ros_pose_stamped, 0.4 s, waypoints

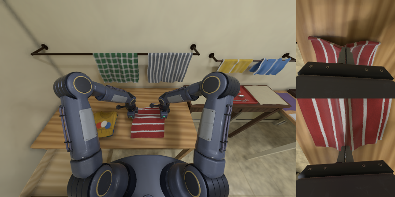R 461 -110 902, 0 0 -100, 100 -1 0, 2. L 462 119 902, 0 0 -100, 100 -1 0, 2. Base. Head 0 49. Camera 52 0 1597, 66 0 -75, 0 -100 0
right_pose: {position: {x: 0.4606, y: -0.1102, z: 0.9020}, orientation: {x: 0.709, y: 0.705, z: -0.001, w: 0.002}}
right_gripper: {position: 0.0021}
left_pose: {position: {x: 0.4616, y: 0.1194, z: 0.9020}, orientation: {x: 0.710, y: 0.704, z: 0.002, w: 0.002}}
left_gripper: {position: 0.0021}
base: {forward: 0.0000, left: 0.0000, turn_left: 0.000}
head: {pan: 0.000, tilt: 0.851}

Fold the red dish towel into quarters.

right_pose: {position: {x: 0.4570, y: -0.1104, z: 0.9479}, orientation: {x: 0.711, y: 0.704, z: 0.000, w: -0.001}}
right_gripper: {position: 0.0009}
left_pose: {position: {x: 0.4582, y: 0.1193, z: 0.9482}, orientation: {x: 0.712, y: 0.703, z: 0.001, w: -0.002}}
left_gripper: {position: 0.0015}
base: {forward: 0.0000, left: -0.0004, turn_left: 0.000}
head: {pan: -0.002, tilt: 0.851}
